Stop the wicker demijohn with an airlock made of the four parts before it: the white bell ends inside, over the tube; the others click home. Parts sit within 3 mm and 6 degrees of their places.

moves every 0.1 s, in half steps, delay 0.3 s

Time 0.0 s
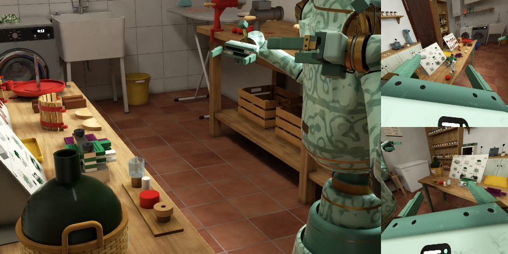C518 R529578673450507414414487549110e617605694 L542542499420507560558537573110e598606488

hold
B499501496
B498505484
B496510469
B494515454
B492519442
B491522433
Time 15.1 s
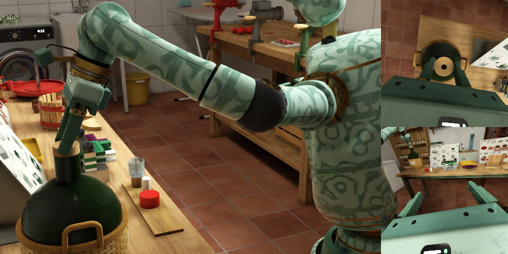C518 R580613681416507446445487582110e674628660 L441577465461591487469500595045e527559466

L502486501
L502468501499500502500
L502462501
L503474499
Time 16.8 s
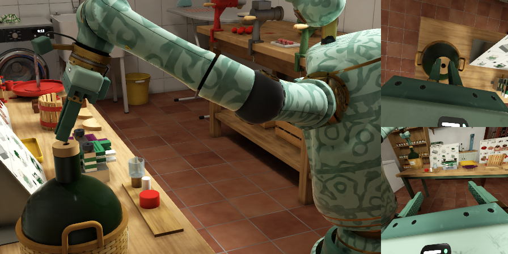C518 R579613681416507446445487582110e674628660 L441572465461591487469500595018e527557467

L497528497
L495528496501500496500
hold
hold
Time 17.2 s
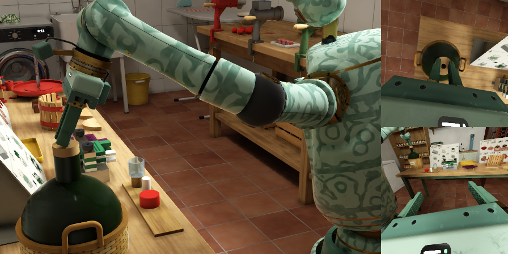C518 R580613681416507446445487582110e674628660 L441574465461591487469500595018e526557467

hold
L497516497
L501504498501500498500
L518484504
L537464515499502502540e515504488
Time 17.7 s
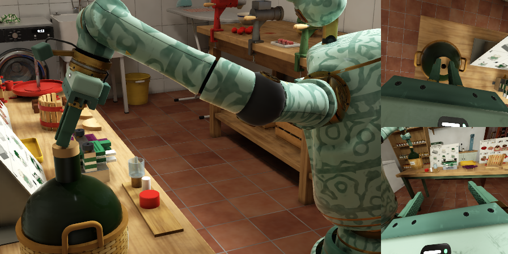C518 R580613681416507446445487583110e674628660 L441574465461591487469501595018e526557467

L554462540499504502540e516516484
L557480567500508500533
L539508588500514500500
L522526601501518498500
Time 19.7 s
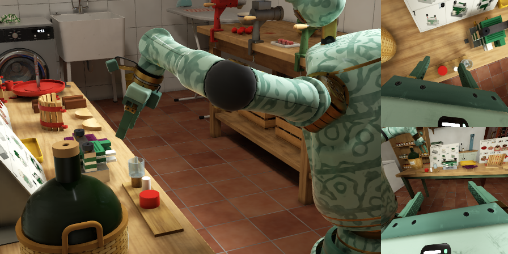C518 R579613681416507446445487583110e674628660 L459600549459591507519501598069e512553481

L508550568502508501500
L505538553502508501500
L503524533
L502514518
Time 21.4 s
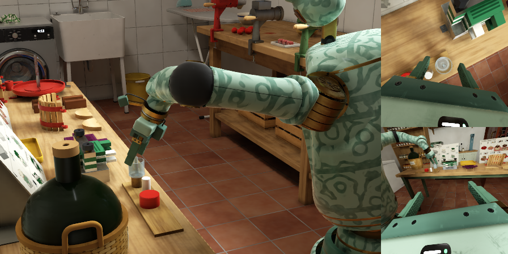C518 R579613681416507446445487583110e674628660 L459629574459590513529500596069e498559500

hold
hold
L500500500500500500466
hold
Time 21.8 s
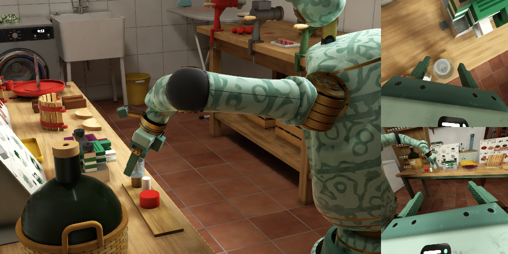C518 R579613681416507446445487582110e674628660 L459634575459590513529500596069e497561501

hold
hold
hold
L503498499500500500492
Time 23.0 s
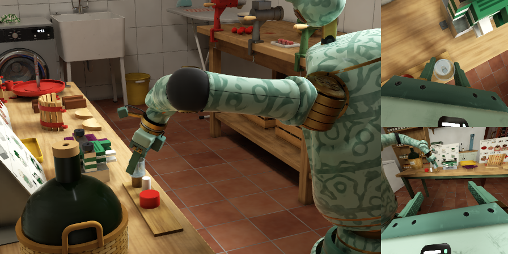C518 R579613681416507446445487582110e674628660 L459634575459590513529500596043e498560501

L503414492
L504406470
L507410445500498500500
L509418425500490500500
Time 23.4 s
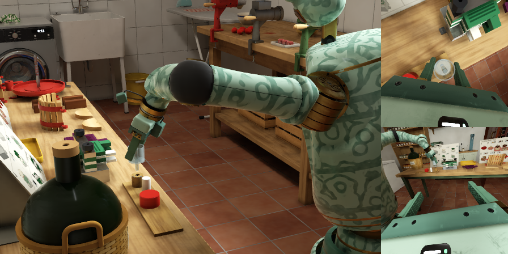C518 R579613681416507446445487582110e674628660 L459622574459590513530500596043e500556499

L512426413500482500500
L514432407498478499500e546498442
L512434405498478499500e545506446
L510436404498478499500
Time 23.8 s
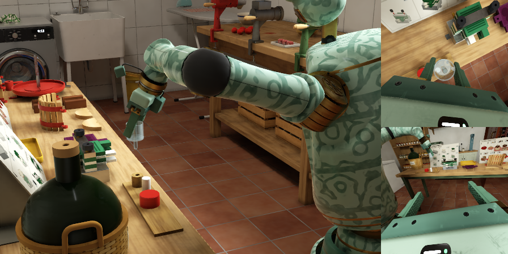C518 R579613681416507446445487582110e674628660 L460602562458590512525499597043e510549486

L511438402498480499500
L512440400498480499500
L510442400498480499500
L506444398498480499500
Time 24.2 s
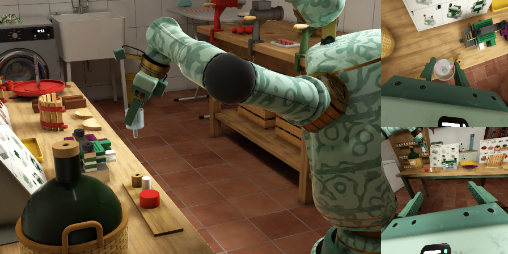C518 R579613681416507446445487582110e673628660 L462588543457590506511499599043e519551475

L502446397498480499500
L499450396498480499500e522516480
L493452394498478499500e519514483
L487458394498480499500
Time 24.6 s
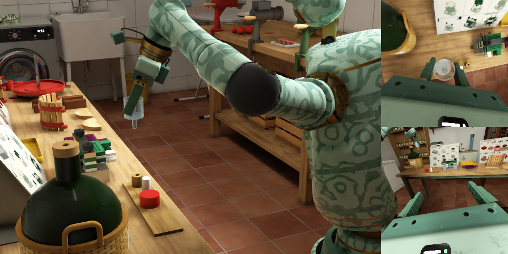C518 R579613681416507446445487582110e673628660 L464576522457590500498499600043e527555467

L483460392498482499500
L476466392498484499500
L470470392498484499500
L465476394496484501500
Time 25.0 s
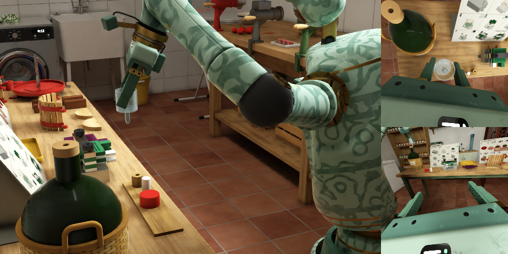C518 R579613681416507446445487582110e673628660 L462568503457590495486498599043e530557464

L463482400496486501500
L466488416497488501500
L471492437497490501500
L480496459
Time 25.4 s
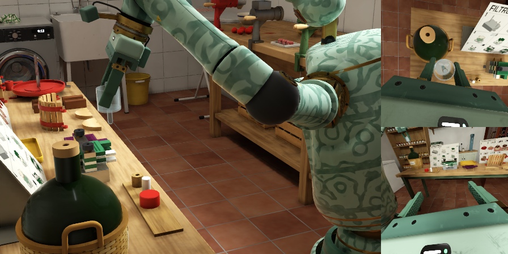C518 R579613681416507446445487583110e674628660 L455561479459591490475499597043e532554464

L489498477497496501500
L495498490
hold
hold
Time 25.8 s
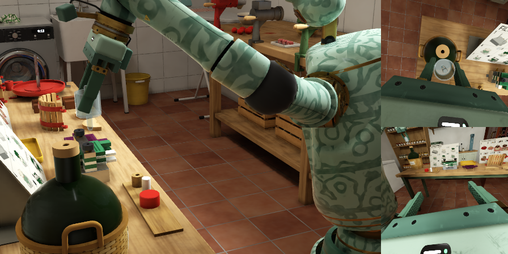C518 R579613681416507446445487583110e673628660 L450560468459590488470499595043e531551466

hold
L489500494
L477502492
L466504488
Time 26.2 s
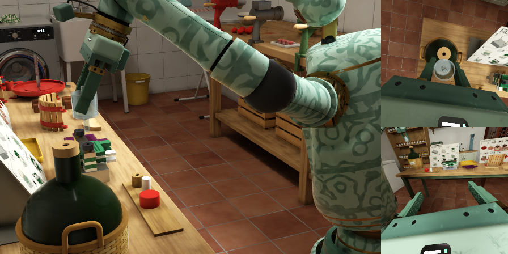C518 R579613681416507446445487582110e673628660 L449559467459590487469500595043e531551466

L462506487
L468508489
L479512493
L491516495
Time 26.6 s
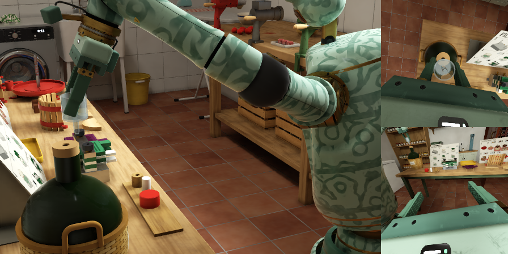C518 R579613681416507446445487582110e674628660 L443560465460591487469500595043e527548470

L497520497
L500524500
L500528500
L503530499
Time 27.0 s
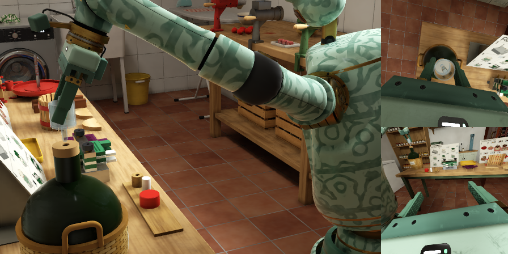C518 R579613681416507446445487582110e674628660 L440564464459590487469500595043e526549470

L501530498
L500526500501500498500
L498522499
L496520499501500498500
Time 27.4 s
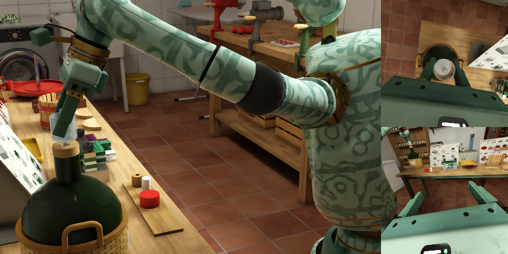C518 R579613681416507446445487582110e674628660 L440570464459590487469500595043e527554467

L495526496
hold
L495526496
hold
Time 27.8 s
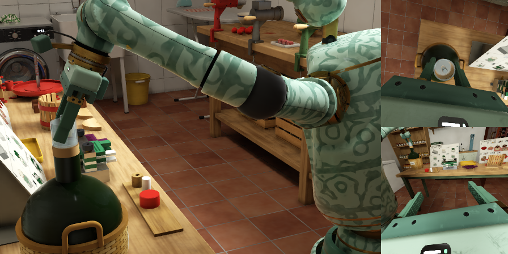C518 R580613681416507446445487582110e673628660 L440571464459590487469500595043e527554467

hold
L497516497
L499506497
L501502498500500500500
L500498500
L500496500
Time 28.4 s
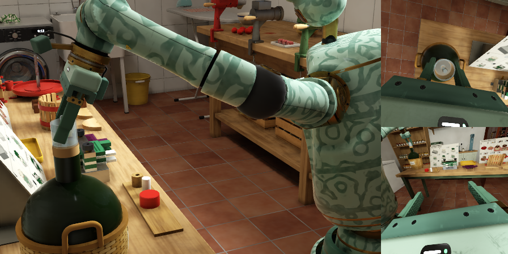C518 R580613681416507446445487583110e674628660 L440571464460591487469500595043e527554467

hold
hold
L500496500499500502527
hold
hold
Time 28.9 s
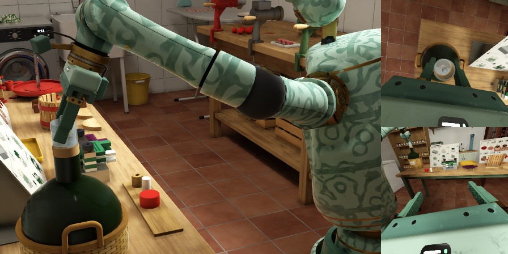C518 R579613681416507446445487582110e674628660 L440571464460590487469500595043e527554467

hold
L504494501
L510486501
L521472505
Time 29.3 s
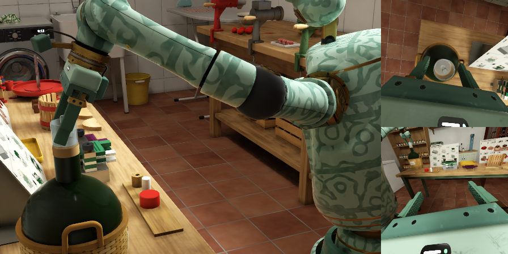C518 R579613681416507446445487582110e674628660 L440571464459590486469500595070e527554467

L532454511
L541444529500504500500e513486498
R502500501 L545450554501510498500
L540470578501516498500
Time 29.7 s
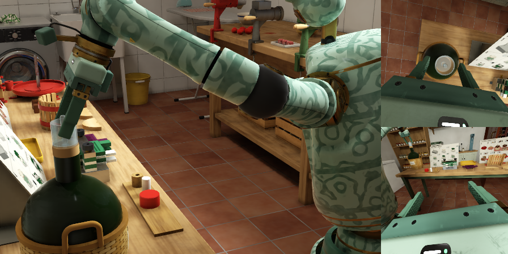C518 R579613681416507446445487582110e674628660 L444566465459590486469500595070e529552467

L532492596501522498500
L524508606501526498500
L520514611501526498500
L520516611501526498500e487504506
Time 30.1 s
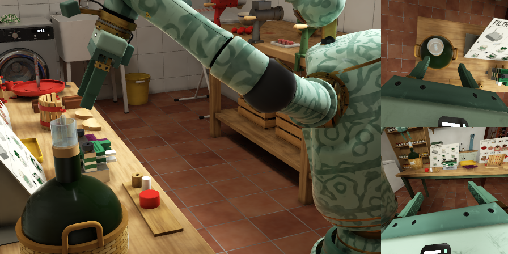C518 R580613681416507446445487582110e674628660 L451559477458590490477500597070e531551466

L521522609503528499500
L520532605503528499500
L519542602502526501500
L519554598502524501500
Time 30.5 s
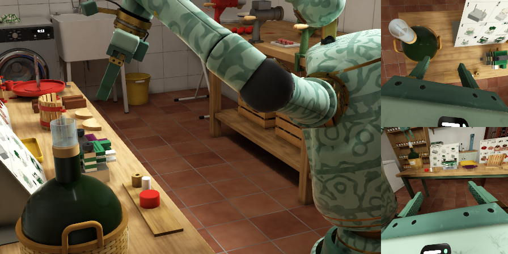C518 R580613681416507446445487582110e674628660 L456562503457590498498501600070e529551467

L517564591503522499500
L517570584503520499500
L516574580503518499500
L516580576503514499479
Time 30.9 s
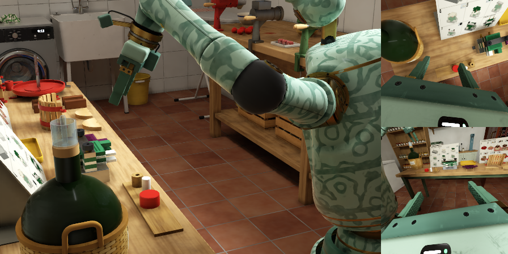C518 R580613681416507446445487582110e674628660 L460571520457590504513501599070e527552468

L515584573503512499500e474514514
L514588569502512501500e471516517
L513590564502510501500e469514521
L512592562502510501500
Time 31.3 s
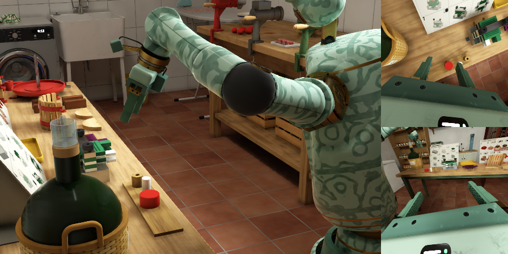C518 R580613681416507446445487582110e674628660 L464589538459591510525501597049e522554471

L513594560503510499500
L512592557503510499500
L511590553503508499500
L510582544502506501500
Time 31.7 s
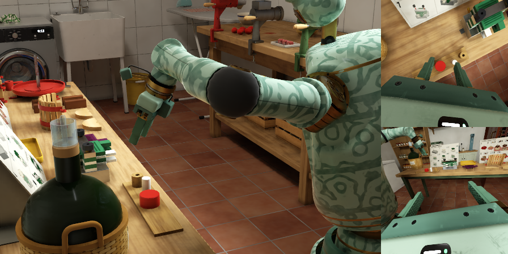C518 R580613681416507446445487582110e674628660 L466608551460591513531501595049e515556477

L509566535500506500500
L507544524e477518522
L505526515e486518510
L502514507e495508502
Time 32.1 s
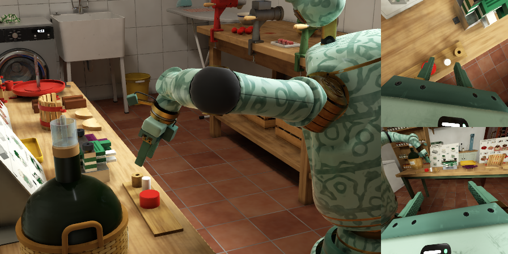C518 R580613681416507446445487582110e674628660 L468625560461591514536501593049e508557484

L501504503502502501500e499500502
hold
hold
hold
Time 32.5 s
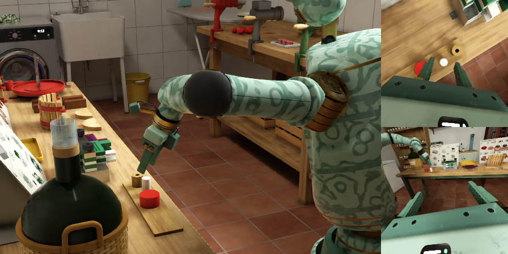C518 R580613681416507446445487582110e674628660 L468628562461591515536500593049e506559486

L499508502
L497516501
L495528502
L493536502
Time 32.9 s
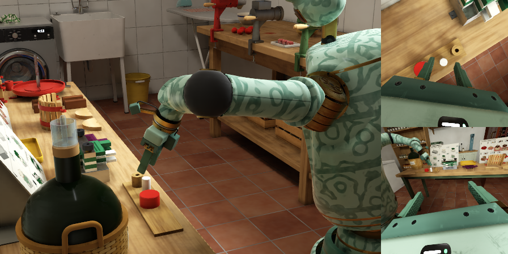C518 R580613681416507446445487582110e674628660 L468629562461591516537500593049e506559486

L493534502
L495522502
L499510502
hold
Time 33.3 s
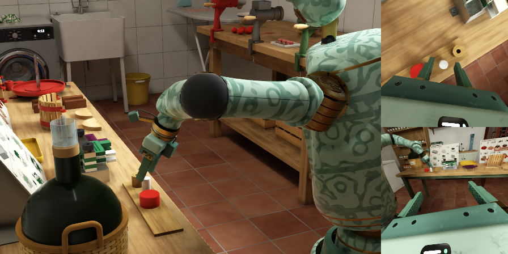C518 R580613681416507446445487583110e674628660 L467636563461591515537500593049e504561488

hold
L500498500500500500469
hold
hold
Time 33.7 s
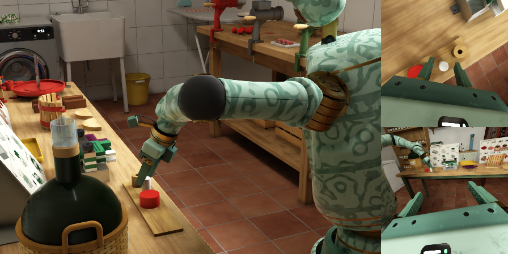C518 R580613681416507446445487582110e674628660 L467637563461591516537500593049e504562488

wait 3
L501488498
L501472498
L501446496
L501424492
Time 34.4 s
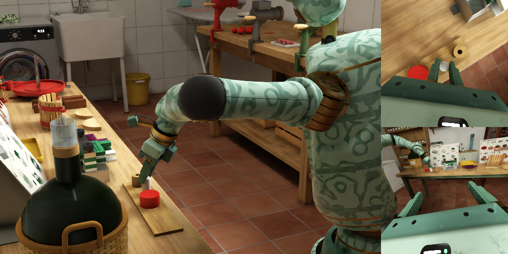C518 R580613681416507446445487582110e674628660 L467637563461591515537500593022e504561488

L498406480e529474472
L494398468e533480467
L491398454501496498500
L490400444500490500500
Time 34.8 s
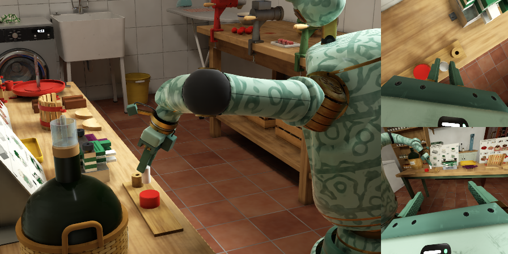C518 R580613681416507446445487582110e674628660 L467627562461591516537500593022e506558486

L490408433498484499500
L486412425498478499500
L484418418498474499500
L484424414498474499500
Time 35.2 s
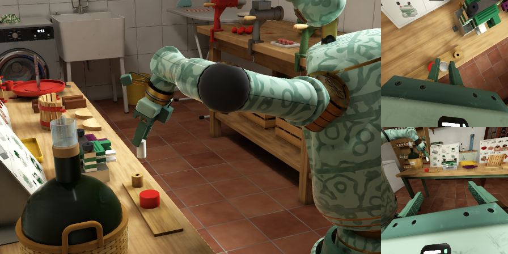C518 R580613681416507446445487582110e674628660 L465604552460590515533499594022e516553476

L483428409498476499500e525508477
L483432405500478500500e524508479
L483434403500478500500e523502483
L483436403498476499500e521492488
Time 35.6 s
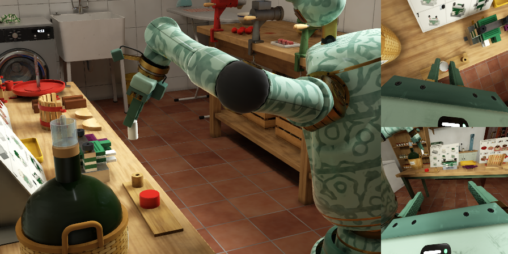C518 R580613681416507446445487582110e674628660 L462589537459591508519499598022e522553472

L484438401498476499500e517488493
L482440400498476499500e514486496
L481440398498476499500e513480500
L481444396498476499500e509476503
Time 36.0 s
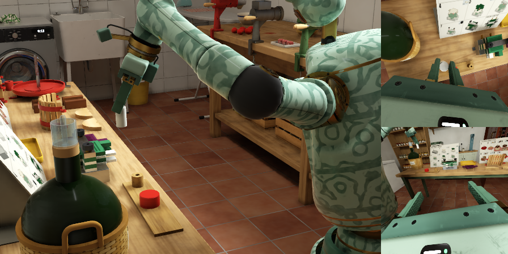C518 R580613681416507446445487582110e674628660 L458573515458591502502499600022e527553467

L481444396497478501500
L483448397496480501500
L483450397496482501500
L482456400498482499500
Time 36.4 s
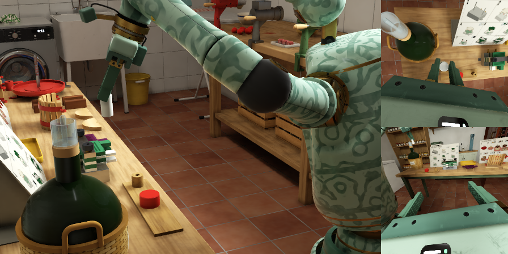C518 R580613681416507446445487582110e674628660 L453561495459591496486498599022e530549467

L486464414498484499500
L489474435497488501500
L494484458497492501500
L496492475
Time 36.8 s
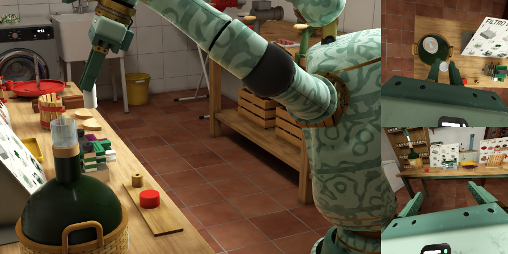C518 R580613681416507446445487583110e674628660 L450552474460591490474499596022e530542471

hold
L499498497
hold
hold
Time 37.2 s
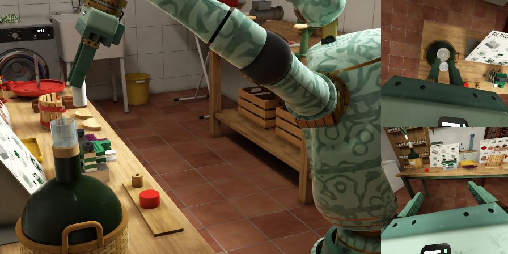C518 R580613681416507446445487583110e674628660 L448549467460591488469500595022e530540473

L492500497
L485500495
L475502491499498502500
L472504490
L475508491
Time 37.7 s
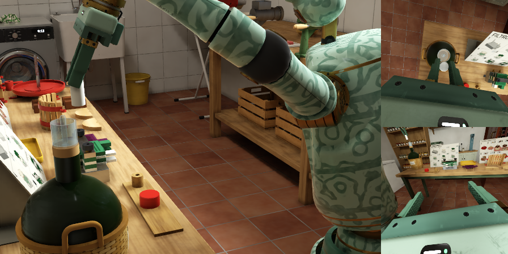C518 R580613681416507446445487582110e674628660 L447549466461591488469500595022e528539474

L483510494
L492516497
L499526497e500526481
L501534498
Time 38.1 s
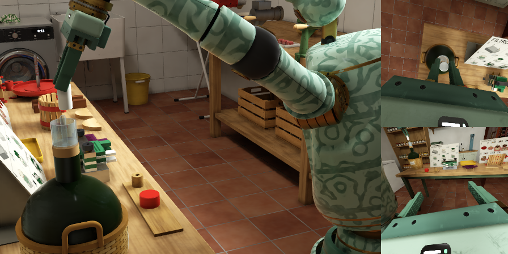C518 R580613681416507446445487582110e674628660 L442550465460591487469500595022e525539477

L501540498
L502536501
L502532501
L502524501
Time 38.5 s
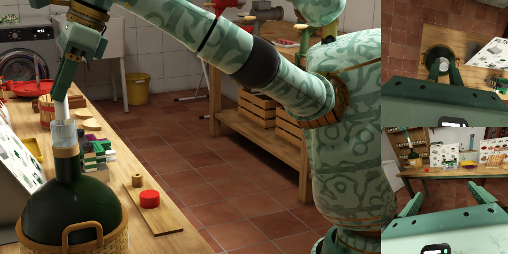C518 R580613681416507446445487582110e674628660 L441556464460591487468500595022e526544473

L500516500
hold
hold
hold
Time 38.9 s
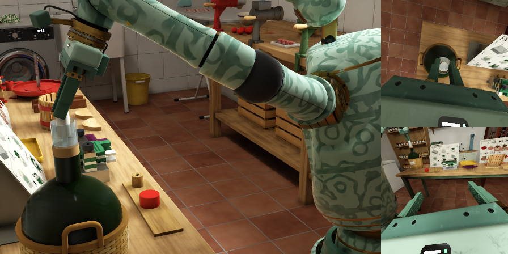C518 R580613681416507446445487582110e674628660 L441562465460591487469500595022e526548470

L503500499500500500527
hold
L500500500
hold
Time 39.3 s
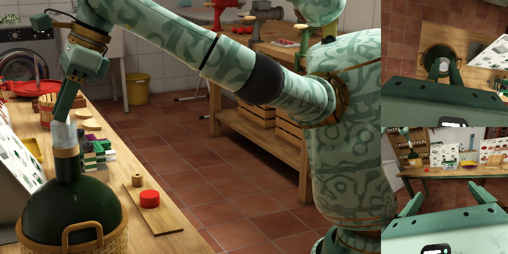C518 R580613681416507446445487582110e674628660 L441563465460591487469500595023e527548470

L502498501
L510494501
L523488508
L543476517
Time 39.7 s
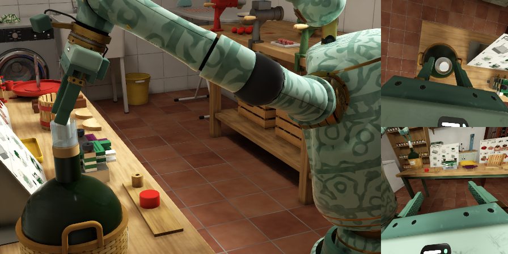C518 R580613681416507446445487582110e674628660 L441563465460591487469500595049e527549470

L555472530500502500500
L552490557500508500500
L537518581501514498527
L519542596501518498500
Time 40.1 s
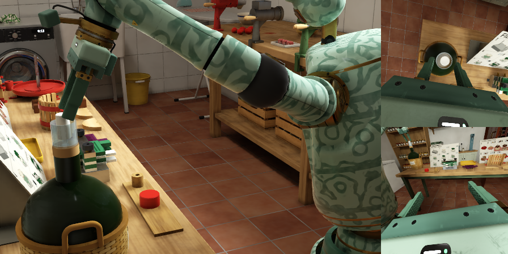C518 R580613681416507446445487582110e674628660 L447560467459590487469500595049e531549467

L505554599501520498500e486530497
L499558599501520498500e480530502
L500562597501520498500e482522504
L505566593503518499500
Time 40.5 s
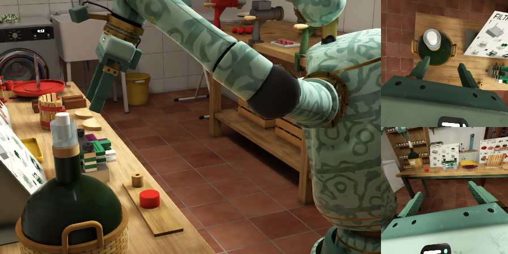C518 R580613681416507446445487582110e674628660 L454564484458590490478500598076e532555464

L511572589503518499500
L514576586502518501500
L518580583502516501500
L521582578503512499500
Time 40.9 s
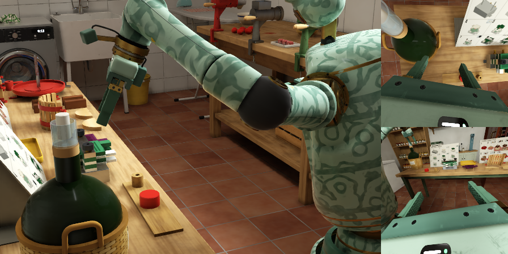C518 R580613681416507446445487582110e673628660 L454578503458591496491501600076e528559465

L523584572503510499500
L527586569502510501500
L529588568502510501500
L530590566501508498500
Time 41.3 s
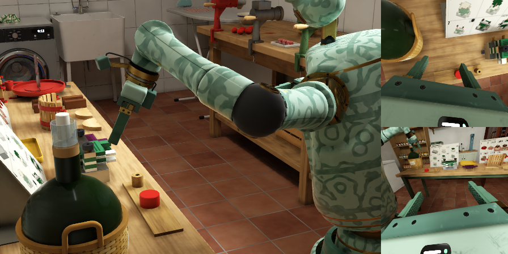C518 R580613681416507446445487582110e673628660 L458592518458591499500501600076e527561465

L531590564501508498500e469502521
L532590560e465502526
L531586556502506501500
L526572545502506501500
